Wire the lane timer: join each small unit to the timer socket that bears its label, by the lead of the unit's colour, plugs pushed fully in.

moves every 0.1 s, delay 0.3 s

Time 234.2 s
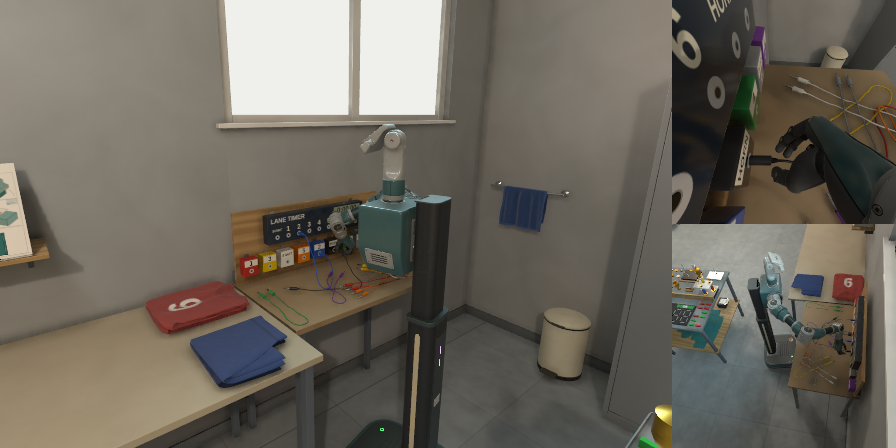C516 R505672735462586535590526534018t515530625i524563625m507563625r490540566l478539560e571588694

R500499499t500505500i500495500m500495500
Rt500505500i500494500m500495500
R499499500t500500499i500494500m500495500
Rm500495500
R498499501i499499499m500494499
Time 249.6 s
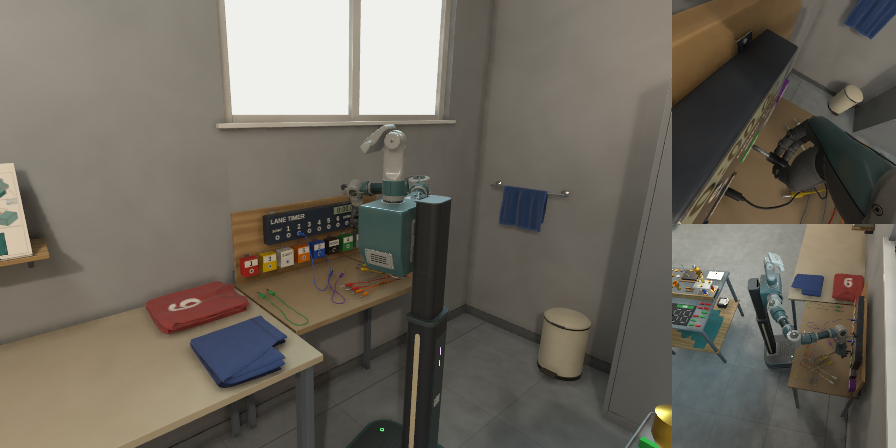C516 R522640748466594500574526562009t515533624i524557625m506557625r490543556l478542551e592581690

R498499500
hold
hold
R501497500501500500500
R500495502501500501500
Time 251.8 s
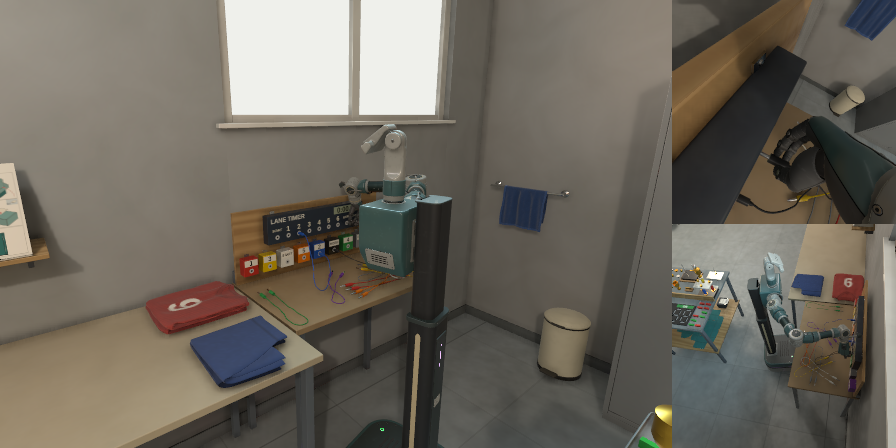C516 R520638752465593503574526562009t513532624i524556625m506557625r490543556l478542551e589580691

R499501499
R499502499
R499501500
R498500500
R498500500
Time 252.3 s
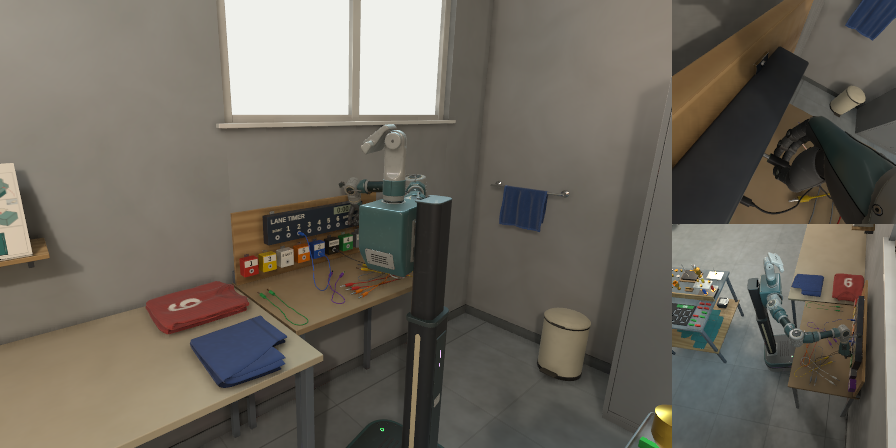C516 R520638753464593503574526562009t514532624i524556625m506557625r490543556l478542551e589580691

hold
Rt507520493
hold
Rt506515495i498492497m500495497
R499500499t502505499i499497499m500498499
R499500498t500499500i500501500m500501500
R499501497501501500500t500499500i500501500
R500501495501503500500t500499500i500502500m500502500
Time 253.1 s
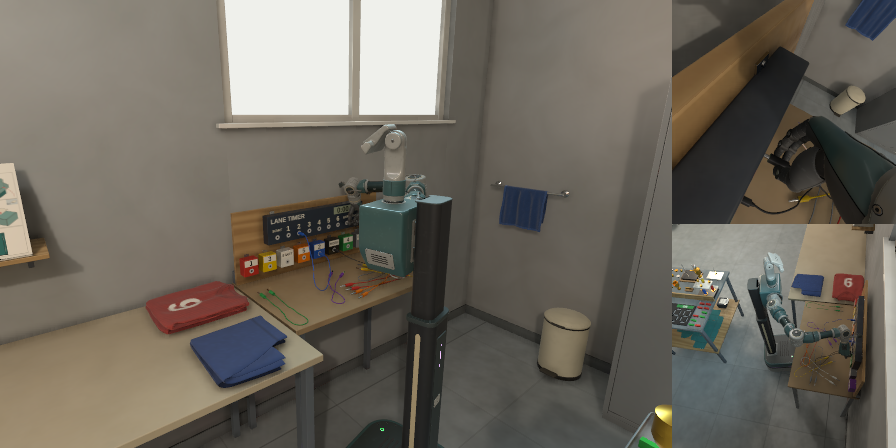C516 R520638753464593503574526562009t513532624i523556625m506557624r490543556l478542551e588580691

R503502491503508502500t501498500i500503500m500503500
R505501488505513503500t500497500i500503500m500504500
R506500488505513503500t500498500i500503500
R505499491505511503500t501500500i500503500m500503500r500499502l500499501
R505500492504510502500i500503500l501498503
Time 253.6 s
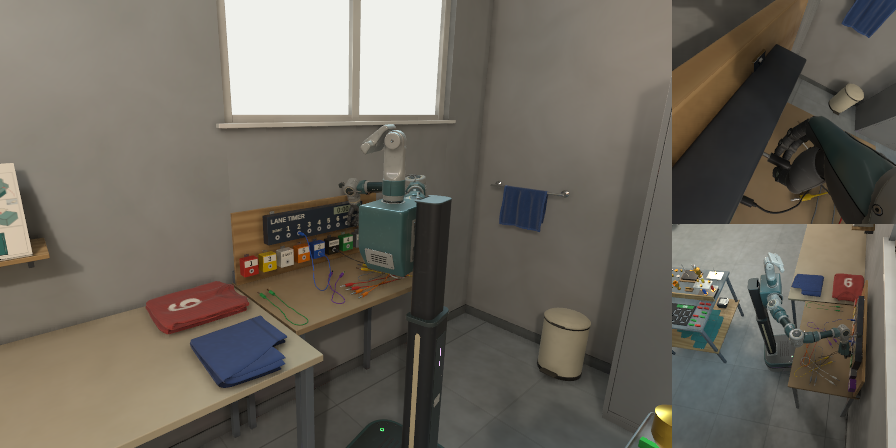C516 R520639751463593509578526557016t513529624i523559625m506560625r490543556l478542551e590581691

R504500492504511502500t501502500r500498506l501498506
R504500492505512503500t501501500r500499504l500500504
R504499492505513503500m500501501l500499503e500499500
R503499494503509502500r500500502l500500502e499497500
hold
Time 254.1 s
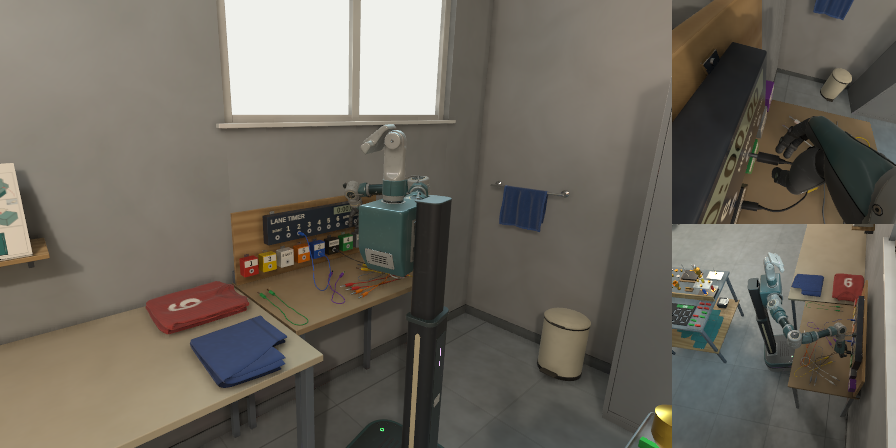C516 R522639748462589524587526541020t514529624i523563625m506563625r490541560l479540555e593582690

Rr500500502l501500502
Rr500500502
Rt500503500i500499501m500497500r500499503l501500502
R501499497t500505500i500496501m500494500l500500501
Rt500505500i500496500
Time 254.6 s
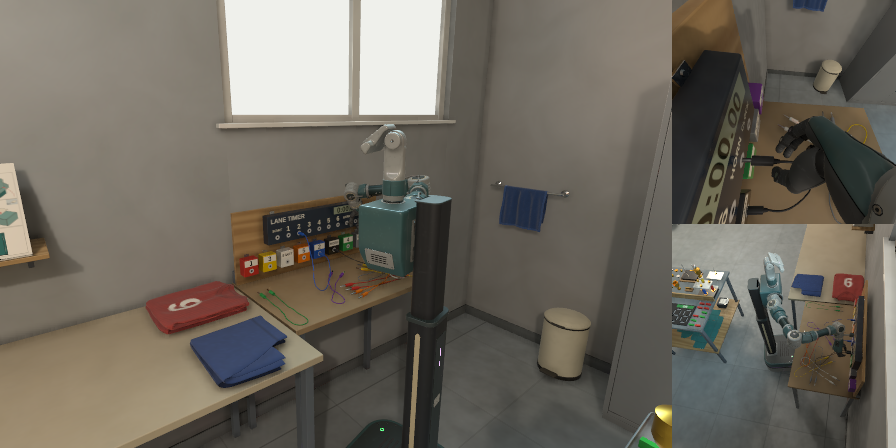C516 R523639747463587531590527533020t515529624i524563625m506564626r490541564l479539559e593581690

Rt500505500i500493500m500494500
Rt500505500i500493500m500494500
Rt500505500i500494500m500494500
Rt500501500i500493499m500494499
R500499499i500493499m500493499
R500499500t500500499i500498499m500493499
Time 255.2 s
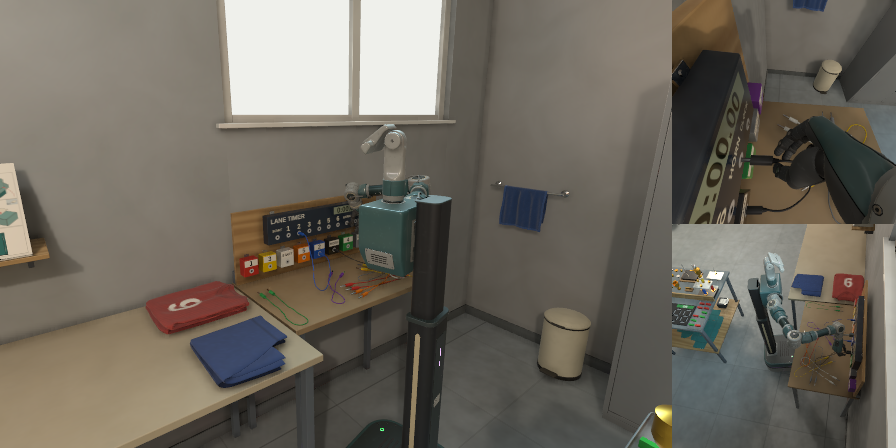C516 R523639746463587531590527533004t515536625i524555626m506555626r490540566l479539560e593581690

R498499501t501503499i499499499m500496499
R496499502t502517495i498493497m499494496r500501499l500500499
R494499503t504529489i497488495m499489493r500500497l501500497
R493499505t506537483i495484492m498485490
R492499506t506536483r500500497
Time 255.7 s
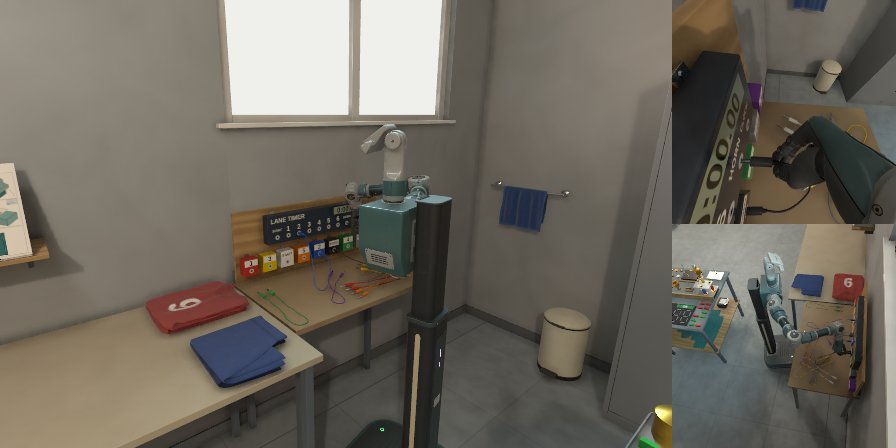C516 R523639747463588531590527533001t514534625i523550625m506550626r490540566l479539560e592581690

R490499507t506536483i494484492r500500497l501500498
R488499508l501500498
R487499510m498487492r500500497l500500498
R489501509i495481491r500500497l500500498
R492500506
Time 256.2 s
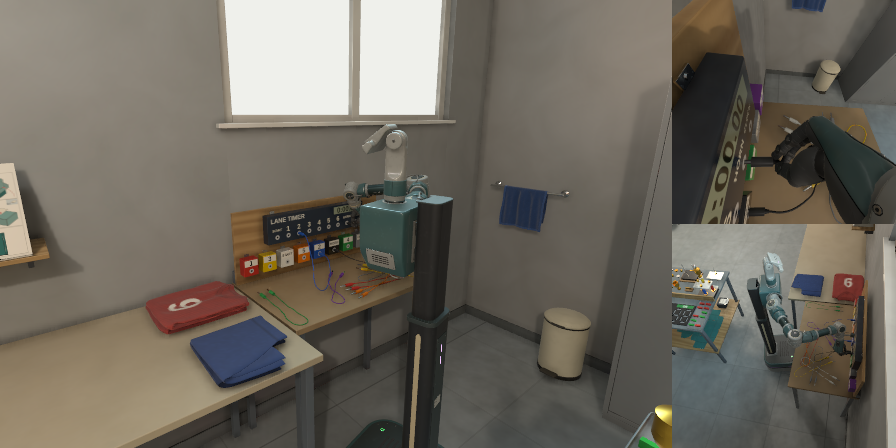C516 R523639748463588531591527532000t512538624i524550626m506547624r490540562l479539556e589580691

R492500506r500501497l500501498
hold
hold
Rr500501499l500501499
hold
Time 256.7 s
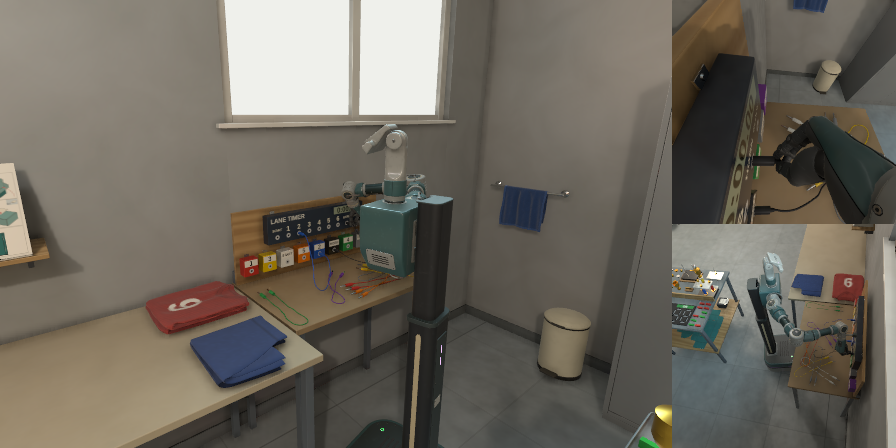C516 R521639750464588531591526532000t512539624i523552626m506547624r490540558l479540553e587580692

hold
Rr499501499l500501499
hold
R494500503t507531485i496482492m499489493
R499500500t505516493i499495497m500500498r500500503l500499501
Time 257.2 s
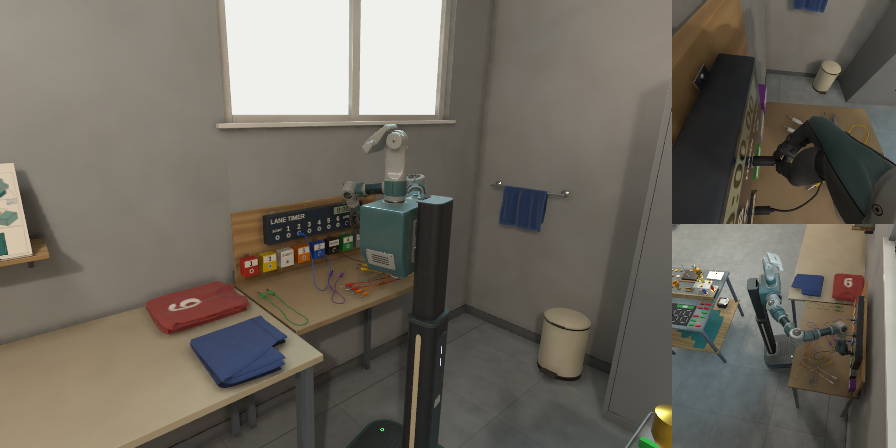C516 R521639750464588531591526532000t512539624i523552626m506547624r490541557l478541552e587580692

R501500498t504495499i501510499m501515501r500498508l501498506
R501499497t503486500i501515499m501519501r500500506l501498505
Rt503484501i501516499m500520501r500499504
R502496497t501487501i500511500m500512501r500500502l500500502
R503494496t500496500i500504500m500504500r500500502
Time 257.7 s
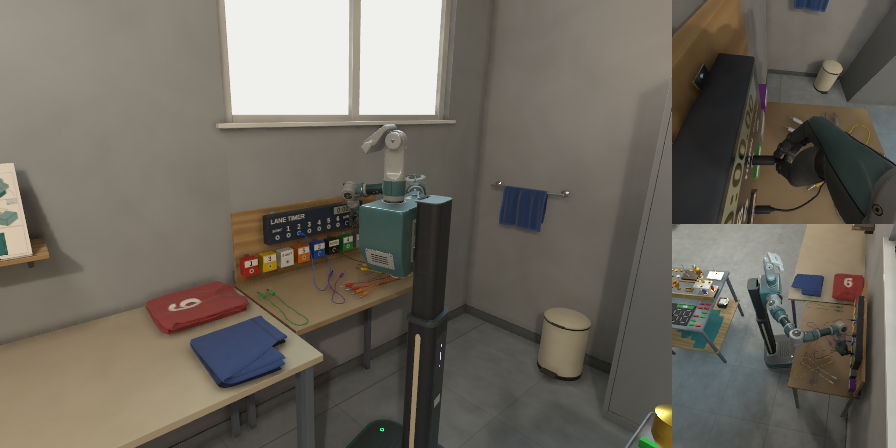C516 R520639750463588531590527533003t513538623i523557625m506555624r490541561l478540554e589580691

R504491495i500499500m500499500r500500502l500500502
R505488494t500501500r500500502l500500502
R506484493
R508484490499499499500
R513486485498496497500l501499501
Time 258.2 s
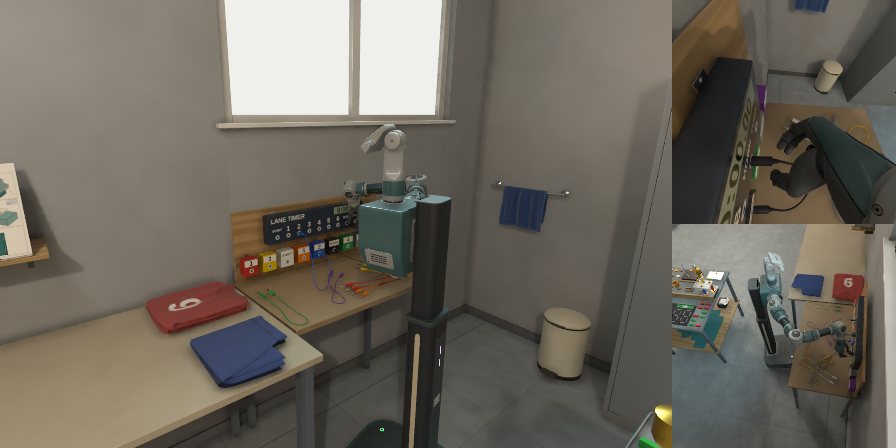C516 R522636749463587531590527533029t515525624i524569625m506569625r490541565l478540558e592580691

R518490477498493495500
R523494467498490493500
R525500460498488493500
R524510457498488492500
R520520458498488492500
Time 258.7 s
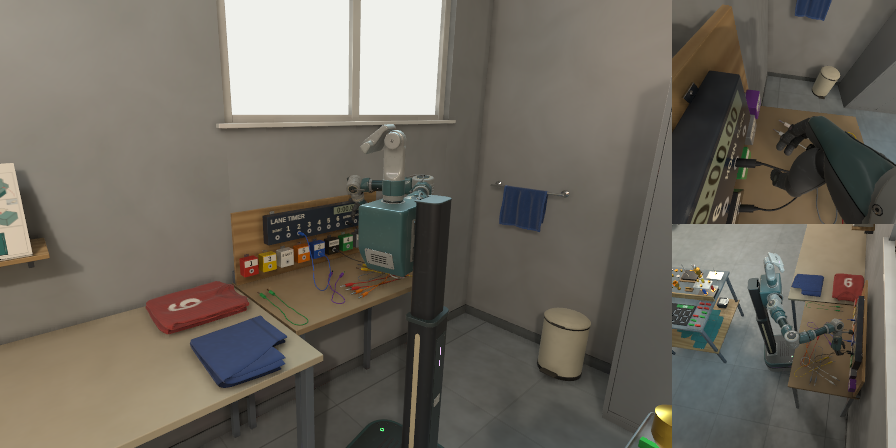C516 R529630741465590527589523539028t515525624i524568625m506569625r490541566l479539560e601581688

R515527460498488492500
R512531461498488492500
R511533462498488492500
R511534462499488492500
R511533462500488492500
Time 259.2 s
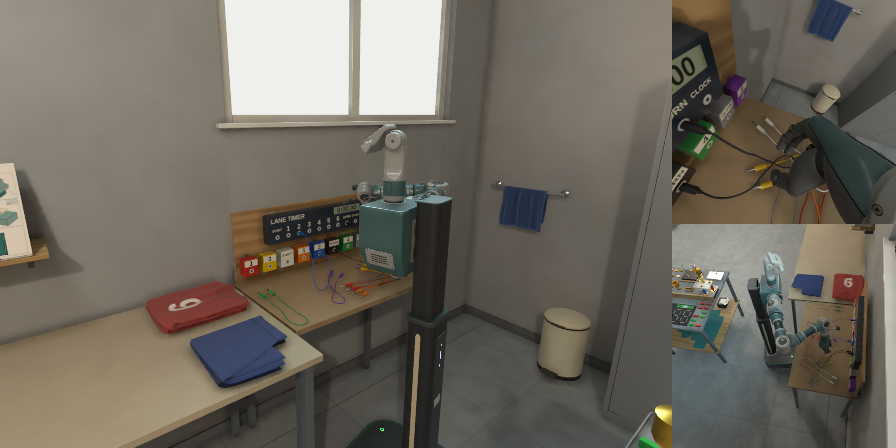C516 R540639720473595517581513557028t515525624i524568625m506569625r490541566l479539560e613588683

R511529464500489492500
R510522470500491493500
R507514479500494495500
R504506489
hold
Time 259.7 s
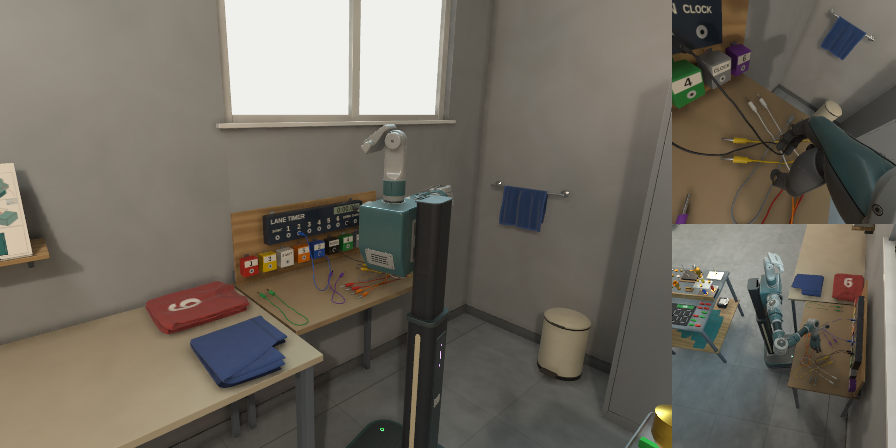C516 R546656701484598512568502573028t515525624i524568625m506569625r490541566l479539560e616591681

hold
hold
hold
R496502509499495499500
R493505520498490498500
